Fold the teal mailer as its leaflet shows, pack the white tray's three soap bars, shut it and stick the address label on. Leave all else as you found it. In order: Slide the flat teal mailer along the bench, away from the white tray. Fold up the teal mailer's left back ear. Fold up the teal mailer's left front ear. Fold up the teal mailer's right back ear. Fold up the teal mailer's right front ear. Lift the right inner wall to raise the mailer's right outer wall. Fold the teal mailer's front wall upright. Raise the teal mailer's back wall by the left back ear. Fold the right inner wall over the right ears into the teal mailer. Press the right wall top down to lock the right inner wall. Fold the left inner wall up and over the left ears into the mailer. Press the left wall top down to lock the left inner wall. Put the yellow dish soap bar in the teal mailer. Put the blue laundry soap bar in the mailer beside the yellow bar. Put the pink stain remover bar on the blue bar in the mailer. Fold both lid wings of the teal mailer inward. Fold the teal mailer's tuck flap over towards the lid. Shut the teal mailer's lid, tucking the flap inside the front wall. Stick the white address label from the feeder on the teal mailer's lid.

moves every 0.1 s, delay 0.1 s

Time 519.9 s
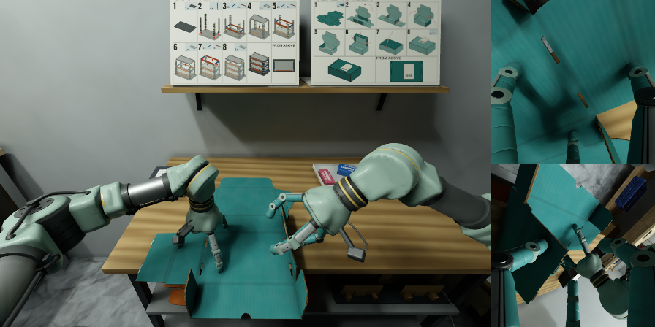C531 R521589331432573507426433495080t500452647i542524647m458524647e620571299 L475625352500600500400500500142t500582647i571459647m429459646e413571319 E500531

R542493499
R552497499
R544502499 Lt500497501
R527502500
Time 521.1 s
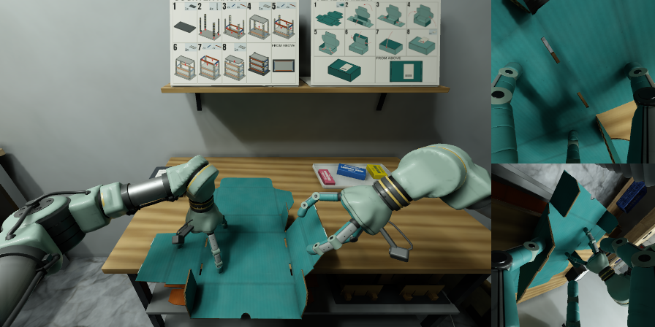C531 R539588330434574507425434493089t500447647i545526647m455526647e631569286 L475625352500600500400500500142t500582647i571459647m429459647e412571319 E500531

R511503483513491475500 Lt500498501
R510503482513490474500
R506504482512490473500
R495506482511490473500 Lm503500500
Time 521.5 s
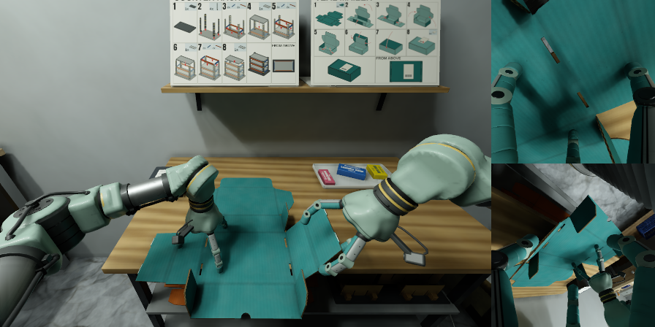C531 R544590325456589513412459477103t500440647i551529647m449530647e630561289 L475625352500600500400500500142t500582647i571459647m429459647e412571319 E500531

R481509482510490473500
R464511484509490474500
R447512486506491476500e419467566 Li493501502
R435514488505492478500e401470566
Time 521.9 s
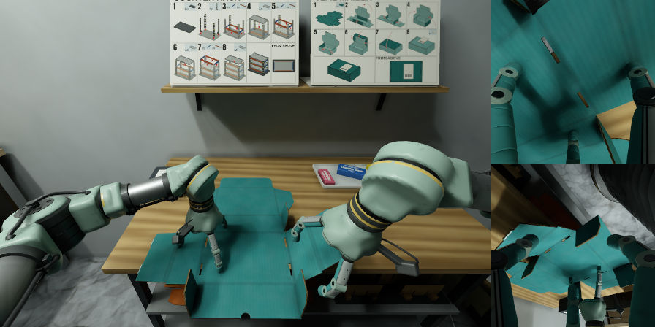C531 R538594319483596520408491463103t500440647i551530647m449530647e619552301 L475625352500600500400500501142t500582647i571459647m429459646e412571319 E500531

R430517489504493480500
R438527490506494483500
R454542492509495488500 Lm504500501
R473543494509497493500 Lt500498500
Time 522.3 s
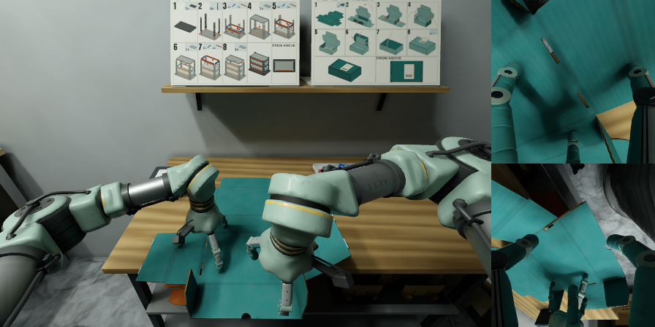C531 R517601316504597525411515456103t500440647i551530647m449530647e585543322 L475625352500600500400500501142t500582647i571459646m429459646e413571319 E500531

R488530496506498497500
hold
Li494503503m504500502
hold
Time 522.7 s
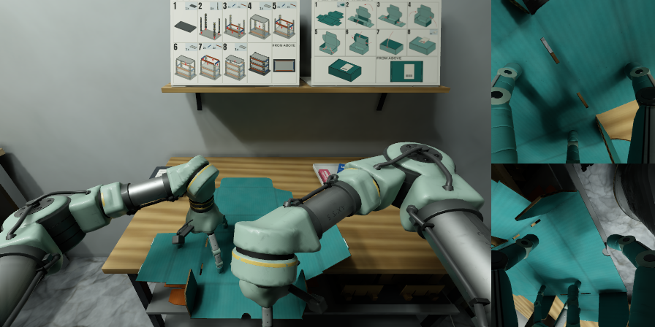C531 R512611315508594532413522455103t500440647i551530647m449530647e570547326 L475625352500600500400500501142t500582646i571458646m429458646e413571319 E500531

Lt500498501m504501502
hold
hold
R501499499 Lt500497502
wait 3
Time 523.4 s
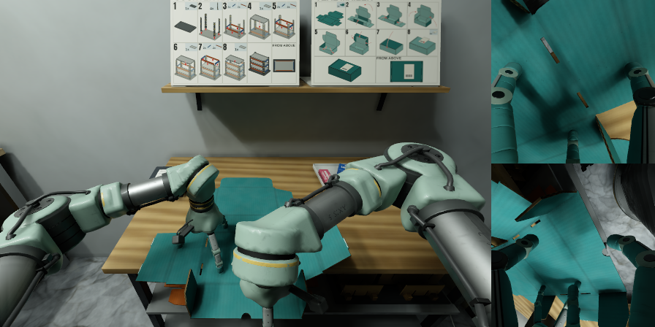C531 R512611315507594532413522455103t500440647i551530647m449530647e570547326 L475625352500600500400500500142t500582647i571459647m429459647e413571319 E500531

R500508500 Lt500497501
R500517501
R500525501501501500500
R499527501 Li494503502
R499526503 Lm503502502
